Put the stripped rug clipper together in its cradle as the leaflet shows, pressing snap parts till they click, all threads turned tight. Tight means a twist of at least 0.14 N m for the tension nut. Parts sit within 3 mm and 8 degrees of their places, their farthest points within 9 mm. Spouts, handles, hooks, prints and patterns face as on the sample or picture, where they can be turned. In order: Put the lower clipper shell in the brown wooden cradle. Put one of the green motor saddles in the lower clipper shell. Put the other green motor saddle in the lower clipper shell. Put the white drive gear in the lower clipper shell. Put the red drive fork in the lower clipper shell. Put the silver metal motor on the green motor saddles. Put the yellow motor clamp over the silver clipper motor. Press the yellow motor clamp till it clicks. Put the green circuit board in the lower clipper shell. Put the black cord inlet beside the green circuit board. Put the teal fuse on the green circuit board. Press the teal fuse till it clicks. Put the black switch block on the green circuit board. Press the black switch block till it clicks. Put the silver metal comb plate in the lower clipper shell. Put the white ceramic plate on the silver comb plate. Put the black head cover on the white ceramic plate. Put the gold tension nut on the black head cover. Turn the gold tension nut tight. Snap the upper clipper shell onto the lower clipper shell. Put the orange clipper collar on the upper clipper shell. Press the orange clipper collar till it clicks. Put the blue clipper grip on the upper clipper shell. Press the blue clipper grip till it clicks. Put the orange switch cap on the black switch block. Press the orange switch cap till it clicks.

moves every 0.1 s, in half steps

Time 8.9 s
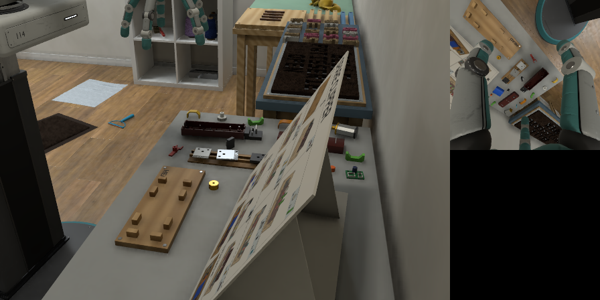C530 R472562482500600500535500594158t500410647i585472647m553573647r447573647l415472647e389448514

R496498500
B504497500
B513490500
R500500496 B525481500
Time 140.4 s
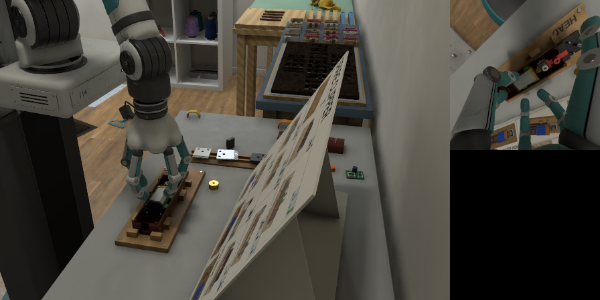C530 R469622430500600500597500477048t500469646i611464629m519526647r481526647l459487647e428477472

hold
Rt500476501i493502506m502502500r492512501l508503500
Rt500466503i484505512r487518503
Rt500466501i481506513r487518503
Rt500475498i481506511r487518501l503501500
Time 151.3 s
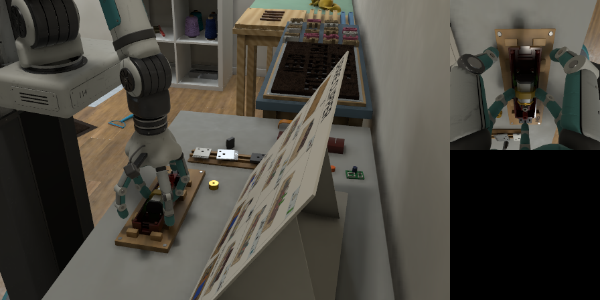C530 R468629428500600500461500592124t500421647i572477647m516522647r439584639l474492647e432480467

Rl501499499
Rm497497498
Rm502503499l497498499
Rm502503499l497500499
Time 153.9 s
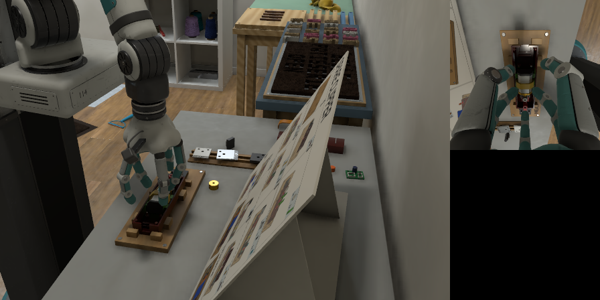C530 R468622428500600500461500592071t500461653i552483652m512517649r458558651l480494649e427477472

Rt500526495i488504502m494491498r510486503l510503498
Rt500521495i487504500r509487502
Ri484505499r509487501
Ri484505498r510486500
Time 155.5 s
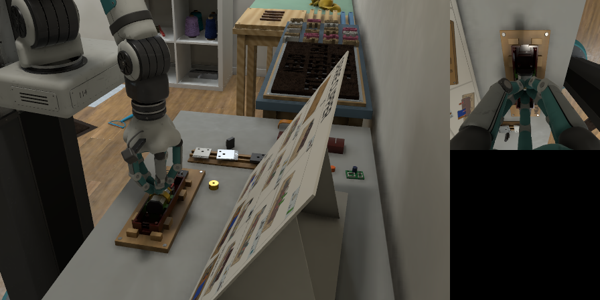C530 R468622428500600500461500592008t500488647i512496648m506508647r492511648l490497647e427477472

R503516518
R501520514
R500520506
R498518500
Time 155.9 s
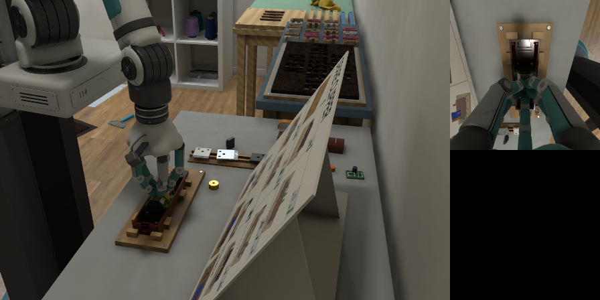C530 R469625431500600500461500592007t500488648i512495648m506508647r493511648l490497647e430478471

R498520500
R498526500m499501500l501500500
R498530500l502500501
R498530500m498501501
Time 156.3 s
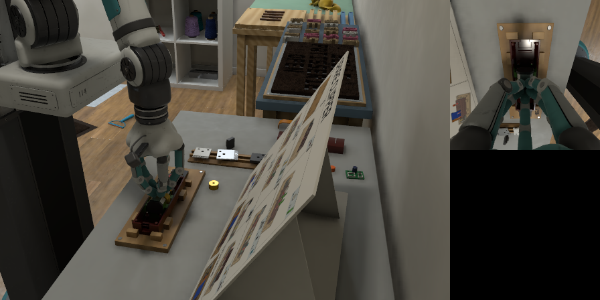C530 R469625431501600499461501592008t500488648i512495648m507508646r493511648l490497646e430478470

Ri496502498m497501502l503500501
Ri493503496m496500501l502499502
R496530502
R494528502
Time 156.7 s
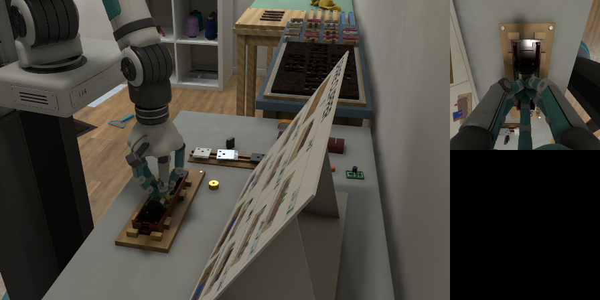C530 R470625431501600499461501592006t500489647i512495648m505507646r493511649l492499646e430478470

R494516502
R494500502
R494488502i497502498m502502500l497497500
R496478502i495504497m502501500l494496500
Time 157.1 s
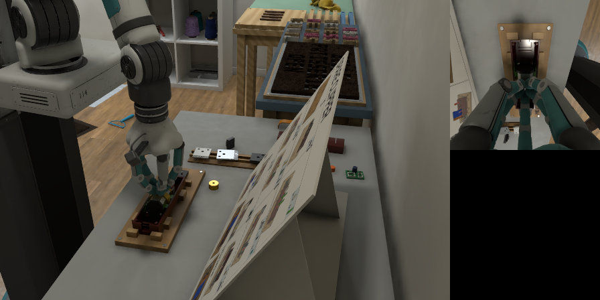C530 R469624431500600500461500592008t500488648i512496648m505508647r492512649l491497647e429477471

R498480500i497502498l498499499
Ri498501499l500499500
Rl502500500
hold
Rt500492499i509497500m506507500r494507500l491497500
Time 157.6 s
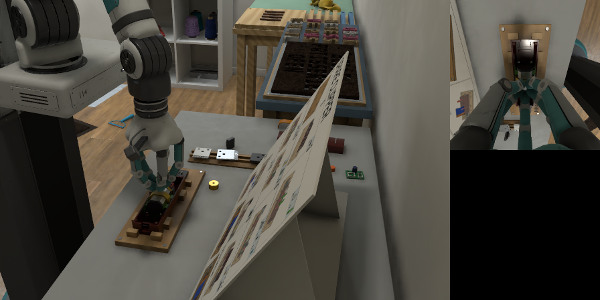C530 R469622431500600500461500592008t500488648i512496648m506509647r492511648l489497647e427476473

R498498502t500487498
Rt500487498i510497501m505507500r493509501
Rt500483499i521493506r487518506l496498500
Rt500480501i521493506r487518505l499499500
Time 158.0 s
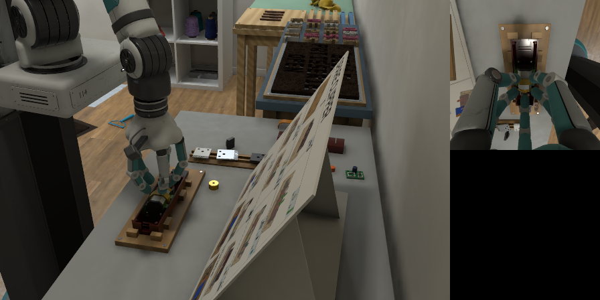C530 R469622431500600500461500592038t500470646i529491651m512516647r481525652l481494647e427476473

Ri521493504r487518504
Ri522493502r487519502
Ri522493500r487519500
Ri522493499r487519499
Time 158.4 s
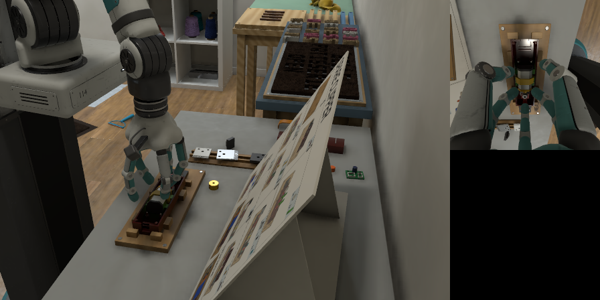C530 R469622431500600500461500592065t500458647i555482654m512517647r466547654l481494647e427476473

Ri522493497r486519497
Ri522493495r486518495
Ri521493494r487518494
Ri521493492r489516493
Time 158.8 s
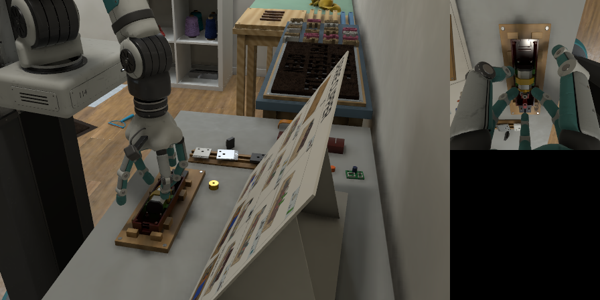C530 R469622431500600500461500592084t500457647i581474649m512517647r449570649l481494647e427476473

R502500502i519494491r490514492
R514500521i516495491r492510493
R529498544i514495491r492510492
R547498570i514495490r492511491
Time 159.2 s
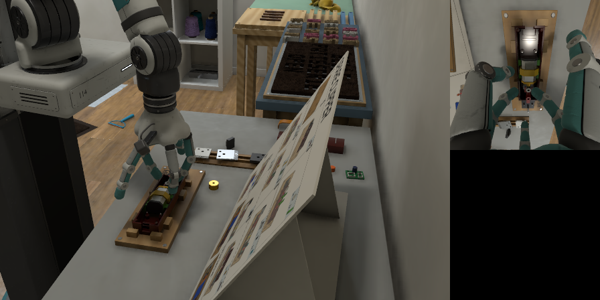C530 R473622437500600500461500592095t500457647i601467639m512517647r439583640l481494647e428476475

R563498591i513496490r492511491
R571500602i509497492r493510490
R571500604
R571498604
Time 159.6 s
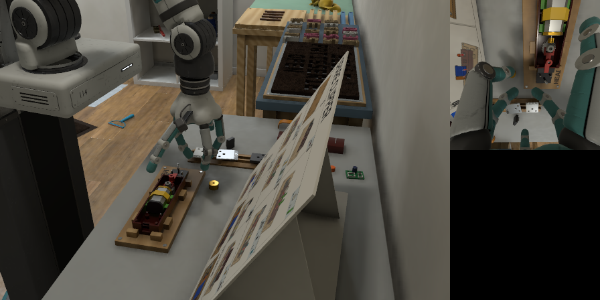C530 R489622459500600499461501592103t500457647i611464630m512517647r432593631l481494647e434476482

R571498604
R573500602
R577500598
R586498589
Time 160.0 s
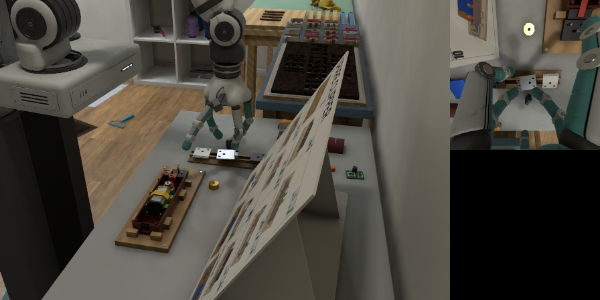C530 R505622481500600499461501592103t500457647i612464629m512517647r432594630l481494647e442479490

R597498577502498500500
R608498556502496500500
R618500537502496498500
R621500517502496498500
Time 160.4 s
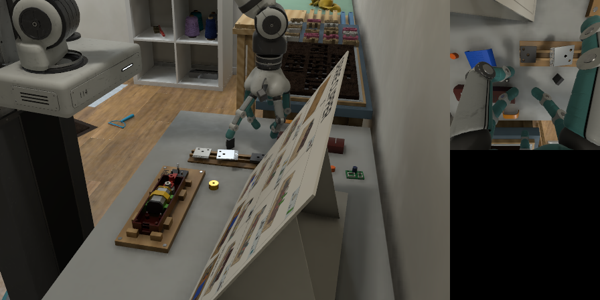C530 R530622492499600499459500591103t500457647i612464629m512517647r432594630l481494647e455486495

R622498505502496498500
R624496501500496498500
R624498501500494498500
R621500497
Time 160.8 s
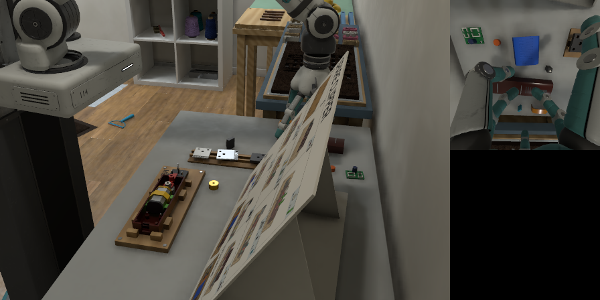C530 R557622493499600500455500589103t500457647i612464629m512517647r432594630l481494647e471500495

R617500491500496498500
R605500466500496498500
R589504438500496498500
R555508412
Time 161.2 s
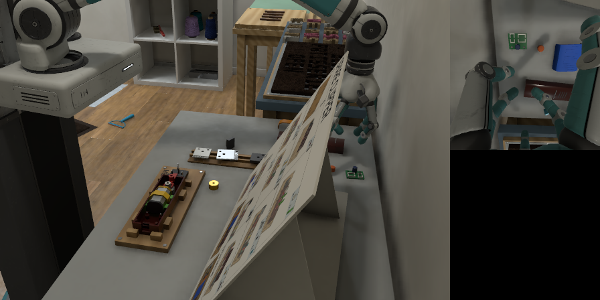C530 R578624483499600500453499588103t500457647i612464629m512517647r432594630l481494647e483520492

R518510395
R497512412500500496500
R494516443
R496514476
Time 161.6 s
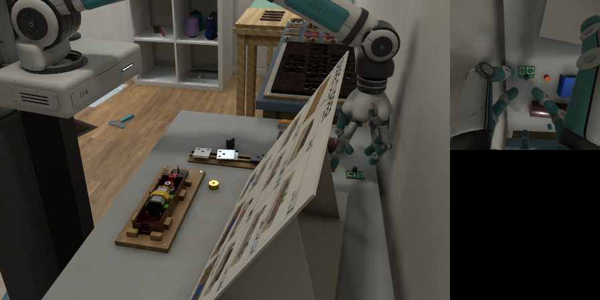C530 R579627468500600500453500588103t500457647i612464629m512517647r432594630l481494647e485526484

R497504492
hold
hold
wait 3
R498496498
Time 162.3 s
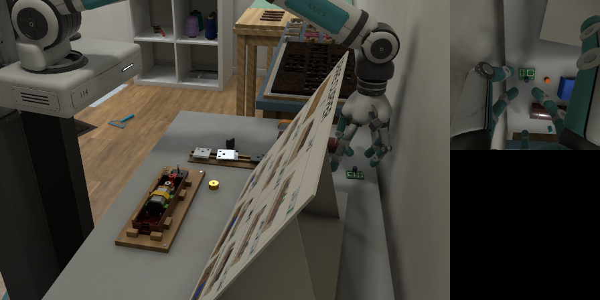C530 R579627467500600500453500588103t500457647i612464629m512517647r432594630l481494647e485526483

hold
hold
hold
R487498511
R478498520
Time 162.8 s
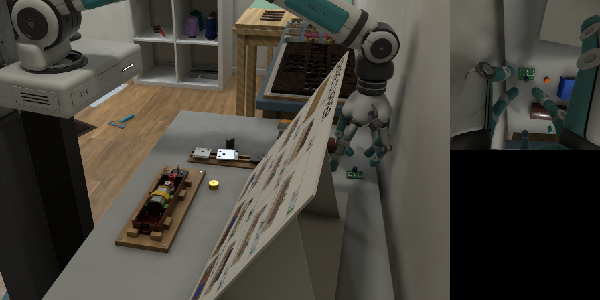C530 R578627468500600500453500588103t500457647i612464629m512517647r432594630l481494647e485525483

R485496515
hold
hold
hold
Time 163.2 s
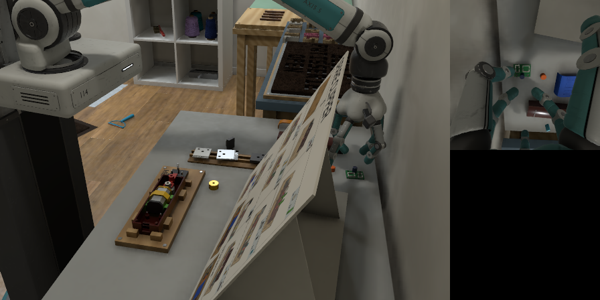C530 R576627470500600500453500588103t500457647i612464629m512517647r432594630l481494647e484523484

R496498500
Rt500479500
hold
hold
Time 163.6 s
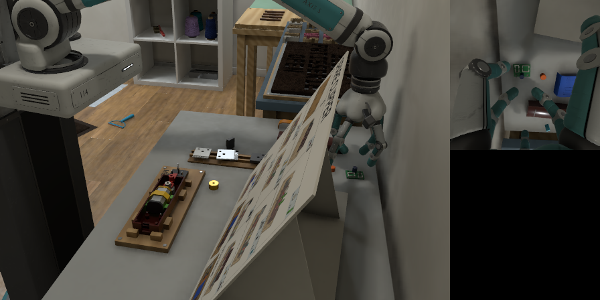C530 R576627470500600500453500588114t500442647i612464629m512517647r432594630l481494647e484523484

hold
hold
hold
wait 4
R503498488
